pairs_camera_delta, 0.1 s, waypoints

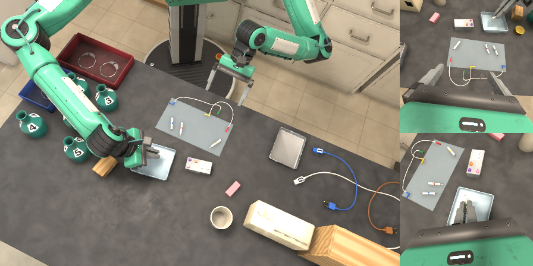R -144 69 936, 51 24 83, 15 92 -36, 6. L 83 -131 975, -35 80 49, -88 -46 12, 110. Camera 962, 7 -37 -93

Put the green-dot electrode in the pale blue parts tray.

R: position x=-15 y=+10 z=+5 rotation rx=-0.2 ry=+1.5 rz=+3.4 grip=-6 | L: position x=+0 y=+0 z=+0 rotation rx=-0.2 ry=+0.1 rz=+0.6
